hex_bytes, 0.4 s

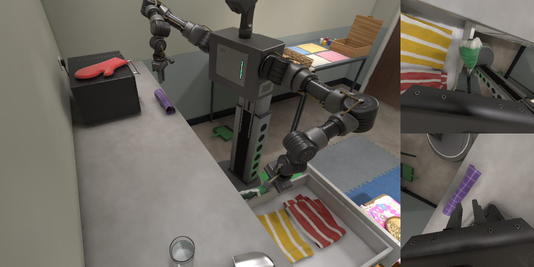R -225 628 1283, 0 100 0, -29 0 -96, 24. L 283 779 628, -14 94 31, -40 -34 85, 4. Camera 1739, 0 63 78, 100 0 0

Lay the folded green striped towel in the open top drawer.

800800800800800800C857F9607833800800800FC3
